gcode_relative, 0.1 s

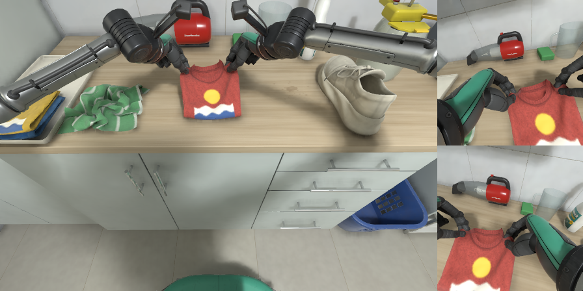R 643 -32 971, 14 50 -86, 99 -8 11, 0, tips 16 43 122, 23 55 125, 7 56 124, -10 43 56, -22 42 51. L 635 93 970, 23 -40 -89, -95 -30 -11, 0, tips 16 -41 122, 23 -55 124, 6 -54 124, -10 -43 56, -22 -41 51. Base. Head 0 46. Camera 131 0 1293, 60 0 -80, 0 -100 0

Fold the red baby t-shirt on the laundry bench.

T1 G91 G1 X1.6 Y-0.7 Z3.6 A0.4 B0.8 C-0.1 S0.0
T2 G91 G1 X1.9 Y-0.8 Z2.9 A-0.2 B0.9 C0.1 S0.0
